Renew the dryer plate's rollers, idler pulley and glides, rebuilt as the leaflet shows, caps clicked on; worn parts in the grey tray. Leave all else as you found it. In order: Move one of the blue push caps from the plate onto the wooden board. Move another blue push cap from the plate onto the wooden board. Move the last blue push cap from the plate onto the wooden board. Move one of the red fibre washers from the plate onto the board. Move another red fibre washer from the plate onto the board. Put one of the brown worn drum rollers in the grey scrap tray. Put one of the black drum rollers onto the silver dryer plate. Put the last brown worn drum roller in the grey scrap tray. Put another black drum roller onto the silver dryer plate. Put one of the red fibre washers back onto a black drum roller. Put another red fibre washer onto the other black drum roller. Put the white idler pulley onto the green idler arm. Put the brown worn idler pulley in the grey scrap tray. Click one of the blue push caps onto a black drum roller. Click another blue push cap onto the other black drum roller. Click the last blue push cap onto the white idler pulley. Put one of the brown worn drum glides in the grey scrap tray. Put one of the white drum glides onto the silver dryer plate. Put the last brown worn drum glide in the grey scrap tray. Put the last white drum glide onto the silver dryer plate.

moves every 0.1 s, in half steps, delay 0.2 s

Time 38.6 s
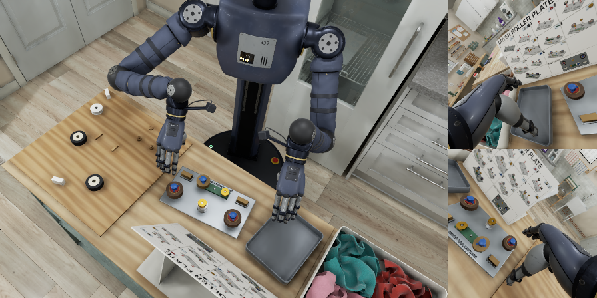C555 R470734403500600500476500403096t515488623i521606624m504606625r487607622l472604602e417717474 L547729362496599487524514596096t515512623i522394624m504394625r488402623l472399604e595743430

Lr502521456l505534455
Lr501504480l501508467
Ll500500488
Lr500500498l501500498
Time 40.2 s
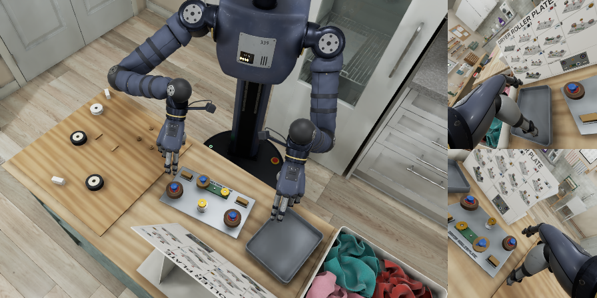C555 R469735402500600500478500402095t515491624i524600626m506603625r490540567l478539560e417717474 L548730362496599487525513596096t515512623i524395624m506394625r490460566l479461560e596743430

R489552441500466500500t500512500i500490500m500488500 L568530470507520496500
R489552449500470500500t500513500i500489500m500488500 L579534467509522496500
R493546465498480499500t500512500i500489500m500488500 L579536467509522496500
R496532482498490499500t500511500i500489500m500488500 L577536469509522496500
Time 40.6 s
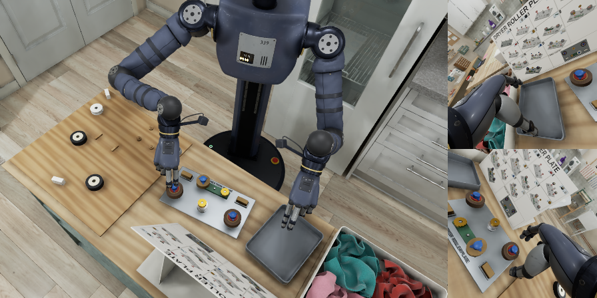C555 R467744392500600501498501400067t515505625i524586626m506589625r490540567l478539559e417718475 L559735357498600492536509593096t515512623i524395624m506394625r490460566l479461560e603743431

R499516496t500510500i500495500m500490500 L574532470507522498500
Rt500502500i500495500m500495500 L562528475507518498500
Rt500502500m500497500 L544524483505512497500
Ri500497500 L523514490502506499500
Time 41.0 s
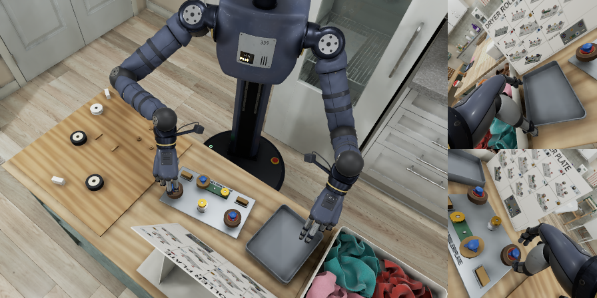C555 R467750389500600500505500400041t515519625i524575626m506574625r490540566l478539559e417720476 L576743350499600499552501585096t515512623i524395624m506394625r490460566l479461560e616739431

Rt500509499i499495499m500495499r500500498l501500499
Rt500501500i500499500m500499500r500500499l501500500
Rt500501500i500501500
R500500500t500501500i500498500m500498500r500500501l500500501
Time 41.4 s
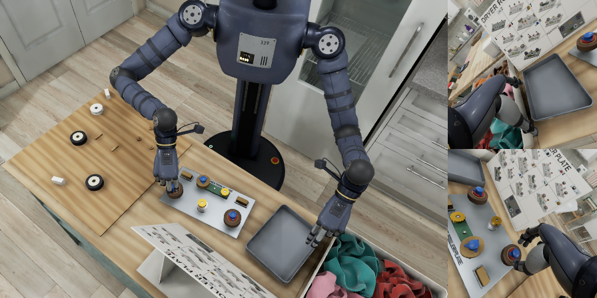C555 R467750389500600500505500400033t515523624i523570625m506571625r490540565l479539559e417720476 L579745349500600500554500584096t515512623i524395624m506394625r490460566l479461560e617738431

R501510498t500505500i500495500m500495500
R499524498
R498528499t500505500i500495500m500495500
R498522499t500504500i500495500m500495500
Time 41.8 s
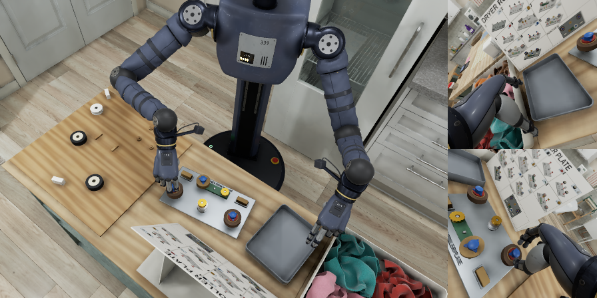C555 R466753388500600500505500400027t515525624i523567625m506568625r490540566l479539560e418721476 L579745349500600500554500584096t515512623i524395624m506394625r490460566l479461560e617738431

R500514500t500504500i500495500m500495500
R500510500t500504500i500495500m500495500
Rt500504500i500495500m500495500 L502500501
Rt500499500m500495500
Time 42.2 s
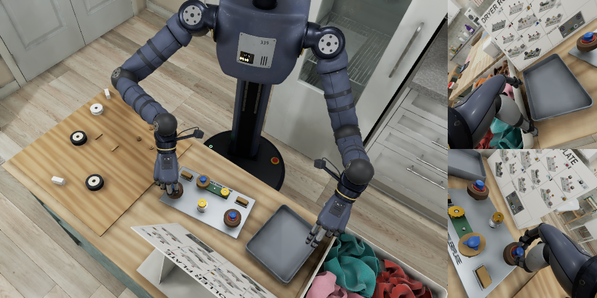C555 R466756388500600500505500400017t515530624i524562626m506562625r490540566l479539560e418722477 L579745349500600500554500584096t515512623i524395624m506394625r490460566l479461560e617738431

Rt500503499i500498499m500499499
Rt501513496i499494497m500496497r500500498l500500498
R501498502t502522493i498490496m500492496r500500497
R499494502t502525491i498488496m500490495l501500497
R500490500t502523492r500500497l501501497
R500486500m499489495r500500497
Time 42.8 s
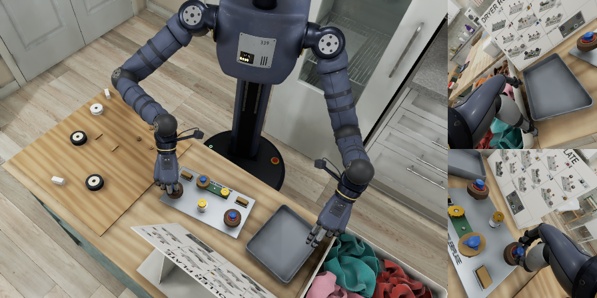C555 R466756389500600500505500400013t516532624i524560625m506560625r490540564l479539558e418722477 L580745349500600500554500584096t515512623i524395624m506394625r490460566l479461560e617738431

R502480501i497487495l500500498
R500480500r500500497l500500498
R498480501500502500500
R493474504500506500500r500500497l500501498
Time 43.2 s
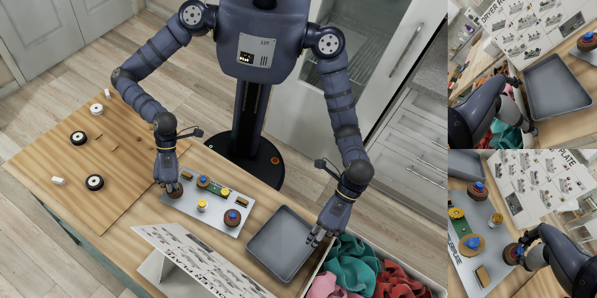C555 R466753389500600500505500400012t515532624i524559625m505559625r491540561l479540555e418721476 L580745349500600500554500584096t515512623i524395624m506394625r490460566l479461560e617738431

R480476513500512500500
R470482521500518500500
R464490526500526500500r499501498l500501498
R463496523500532500500
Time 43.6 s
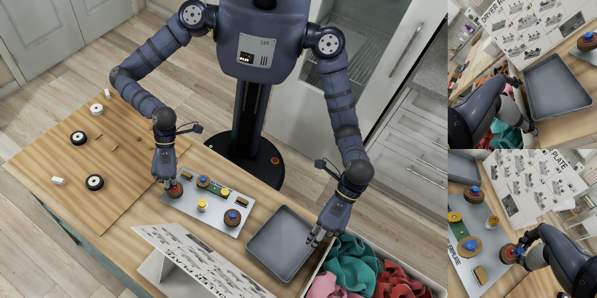C555 R464749390500600500500500400012t515532624i524559625m505559625r491540558l479540553e417720477 L580745349500600500554500584096t515512623i524395624m506394625r490460566l479461560e617738431

R461502523502534501500
R460502525502534501500r500502499e486492521
R462506527500532500500
R462514525500530500500
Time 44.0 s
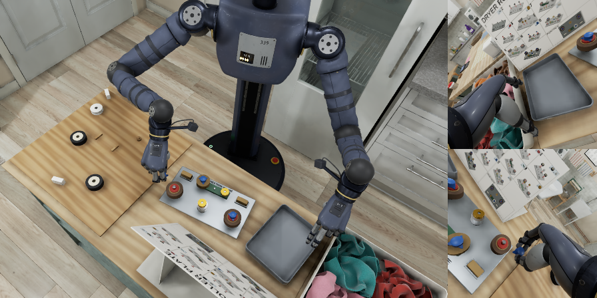C555 R455748395500600500475500403012t515532624i524559625m505559625r490541556l478541551e413719483 L580745349500600500554500584096t515512623i524395624m506394625r490460566l479461560e617738431

R460530525500530500500
R460546527502532501500
R464558526502528501500
R470560519500522500500
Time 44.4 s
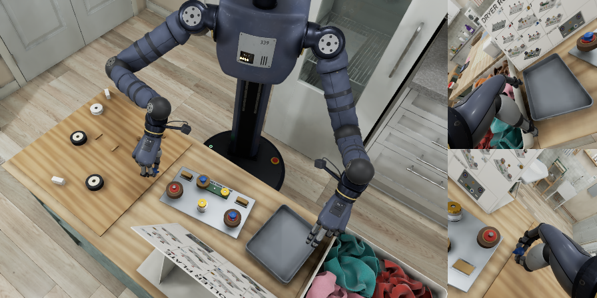C555 R447752401500600500454500411012t515532624i524559625m505559625r490542556l478541551e412719489 L580745349500600500554500584096t515512623i524395624m506394625r490460566l479461560e617738431

R480550511499514502500
R490538506
R498530501500502500500
R499528502
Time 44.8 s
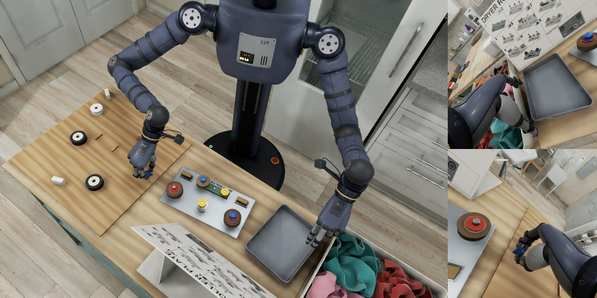C555 R441764405500600500442500419012t515532624i524559625m505559625r490542556l478541551e412722493 L580745349500600500554500584096t515512623i524395624m506394625r490460566l479461560e617738431

R501520502
hold
hold
hold
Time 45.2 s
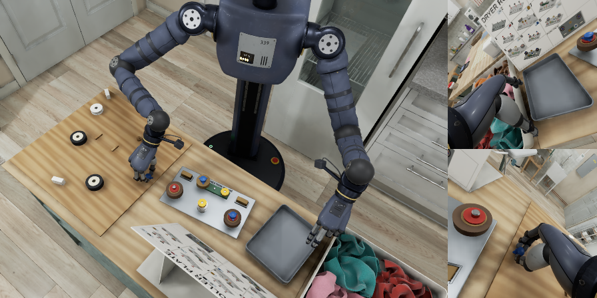C555 R441769405500600500441500419012t515532624i524559625m505559625r490542556l478541551e413724494 L580745349500600500554500584096t515512623i524395624m506394625r490460566l479461560e617738431

Rt501514496i499493498m500494498
Rt500502500i500499500m500499500
Rt500499500i500501500m500501500
Rt500498500i500502500m500502500
Rt500497499i500504499m500504499
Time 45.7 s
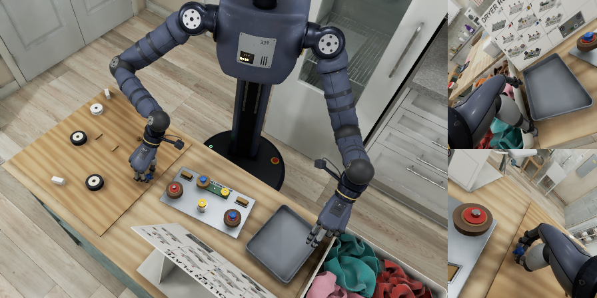C555 R441769405500600500441500419014t515531625i524560626m505560625r490542556l478541551e413724494 L580745349500600500554500584096t515512623i524395624m506394625r490460566l479461560e617738431

Rt500495500i500507500m500507500r500499501l500499501
Rt500491500i500512500m500511500r500497503l501498503
Rt500493500i500509500r500498506l500498505
Rm501505500
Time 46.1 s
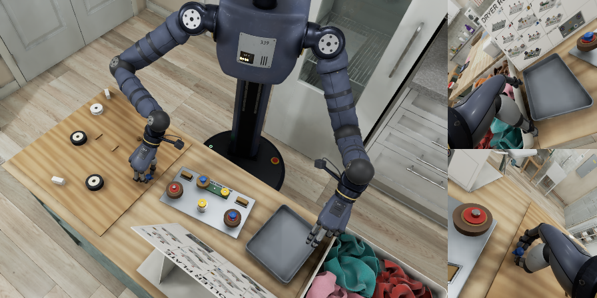C555 R441769405500600500441500419024t515527624i524566625m505565625r490542557l478541551e413724494 L580745349500600500554500584096t515512623i524395624m506394625r490460566l479461560e617738431

Rr500500503
R502490501r500500502l501500502
R504468499500498500500r500500502l501500502
R513444497500494500500r500500502
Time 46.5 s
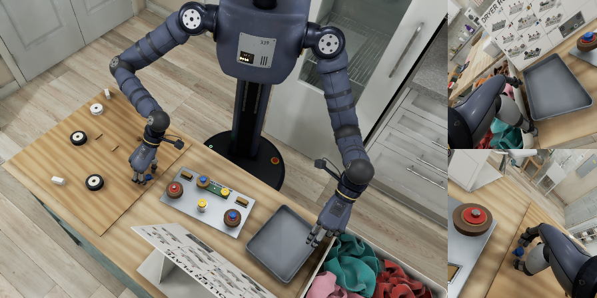C555 R441769405500600500441500419036t515521624i524573625m506572625r490540562l478539556e413724494 L580745349500600500554500584096t515512623i524395624m506394625r490460566l479461560e617738431

R530424496500488500500r500500502l500500502e493478473
R548422492500484500500r500500502l500500502
R560436491500482500500r500500502
R569458489500478500500
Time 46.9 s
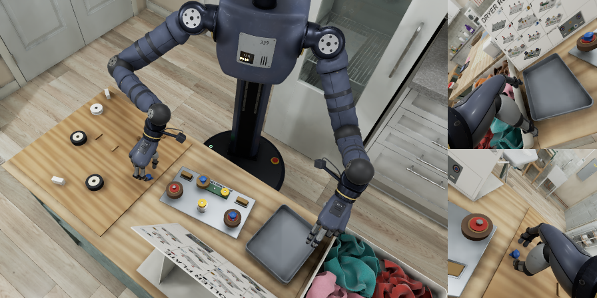C555 R446756404500600500446500416037t515521624i524573625m506572625r490540564l479539558e412720489 L580745349500600500554500584096t515512623i524395624m506394625r490460566l479461560e617738431

R571478490502470501500
R573490489500466500500
R580496488500464500500
R586498488500464500500
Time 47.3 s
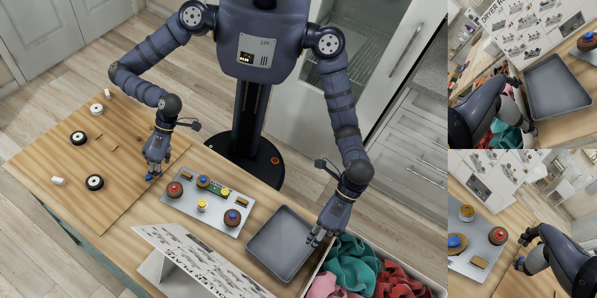C555 R460748402500600500463500407037t515521624i524573625m506572625r490540566l479539560e416722481 L580745349500600500554500584096t515512623i524395624m506394625r490460566l479461560e617738431

R584500487501464498500
R578502488501466498500e524504465 L500500500
R569502489500470500500
R560506493500478500500
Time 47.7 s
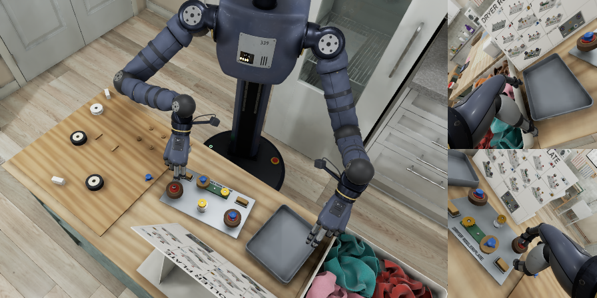C555 R478748399500600500489500401037t515521624i524573625m506572625r490540566l479539560e422724472 L580745349500600500554500584096t515512623i524395624m506394625r490460566l479461560e617738431

R547518494499484498500
R530522496498490499500
R513518499500496500500
hold
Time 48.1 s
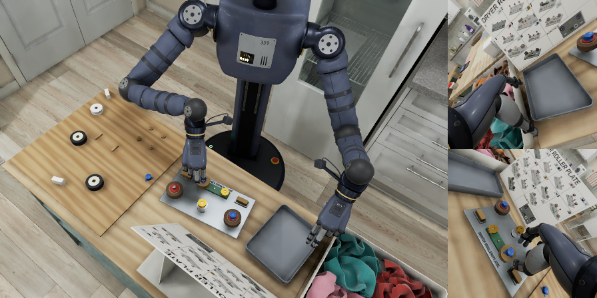C555 R490750397500600500504500400037t515521624i524573625m506572625r490540566l479539560e427726468 L580745349500600500554500584096t515512623i524395624m506394625r490460566l479461560e617738431

hold
hold
R500514500t500504500i500496500m500496500
R500526500
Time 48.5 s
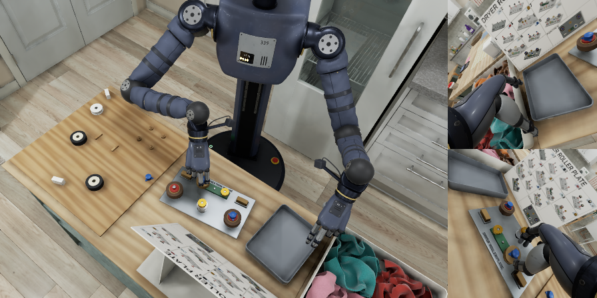C555 R491752397500600500505500400037t515521624i524573625m506572625r490540566l479539560e427726468 L579745349500600500554500584096t515512623i524395624m506394625r490460566l479461560e617738431

R499528502t500504500i500496500m500496500
R499522502t500504500i500496500m500496500
R500516500i500496500m500496500
R500508500t500503500i500496500m500496500
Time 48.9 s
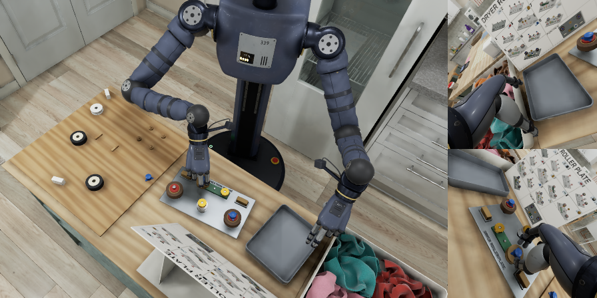C555 R491756397500600500505500400029t515525624i524569625m506568625r490540566l479539560e427728470 L579745349500600500554500584096t515512623i524395624m506394625r490460566l479461560e617738431

Rt500503500i500496500m500496500
Rt500504500i500496500m500496500
R500500500i500496500m500496500
Rt500504500i500496500m500496500
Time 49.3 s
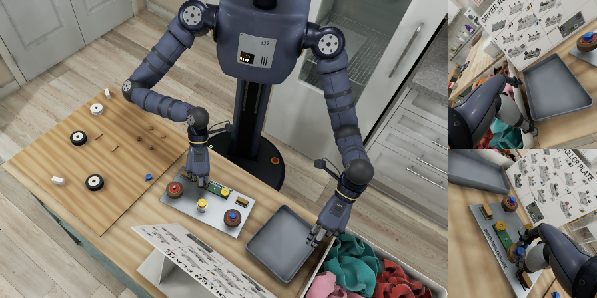C555 R491758397500600500505500400020t515528624i524564625m506563625r490540566l479539560e427729471 L580745349500600500554500584096t515512623i524395624m506394625r490460566l479461560e617738431

Rt500499500i500496500m500501500
Ri500495500
R500498500t501508498i499497499m500496498r500500499l500500499
R500494500t501516495i498494497m500492497r500500497l501500497
R499490502t501512497i498496498m500494498
